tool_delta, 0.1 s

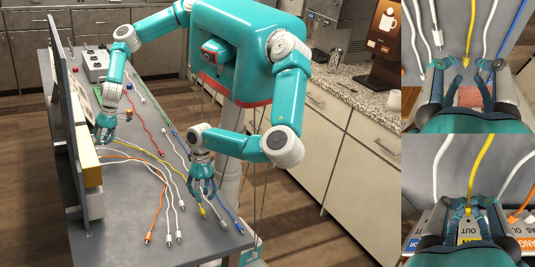R -339 816 1232, -21 97 -10, -35 -17 -92, 13, tips 0 -10 122, 12 0 122, 0 16 123, -15 0 123. L 59 817 936, 10 97 -22, 37 17 91, 37, tips 0 25 123, 26 0 123, 0 -25 123, -25 0 123. Base. Camera 881, 3 52 85, 100 -6 0

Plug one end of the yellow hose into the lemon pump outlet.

R494506499500500498487t500516489i475500483m500472481r528500481 L500500500500500500499i500500500m500499500r500500500
